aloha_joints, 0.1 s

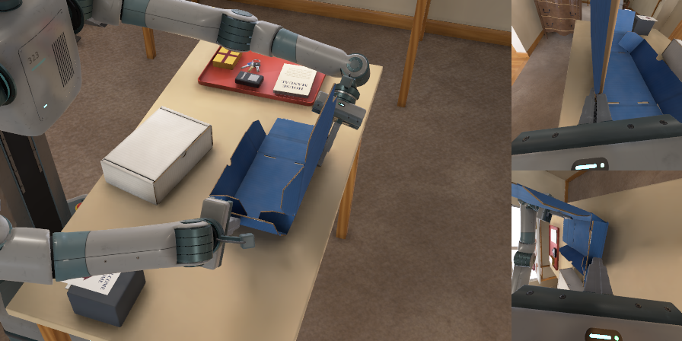R joints 94 53 -104 87 142 -58 14, 654 -214 108, 1 77 -64, 0 -64 -77, 0. L joints 74 19 -67 33 124 -88 -76, 768 104 35, -16 -82 -55, -97 3 24, 3. Torso joints 585. Base. Camera 966 -1017 1106, -22 68 -70, 95 30 -1
[1.284, 0.339, -1.166, 0.582, 2.156, -1.529, -1.328, 0.02, 1.647, 0.931, -1.808, 1.519, 2.473, -1.010, 0.252, 0.00, 0.585, 0.000, 0.000, 0.000]

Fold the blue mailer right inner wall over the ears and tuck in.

[1.280, 0.342, -1.166, 0.596, 2.153, -1.514, -1.316, 0.00, 1.679, 0.870, -1.805, 1.570, 2.452, -0.947, 0.355, 0.00, 0.585, 0.000, 0.000, 0.000]
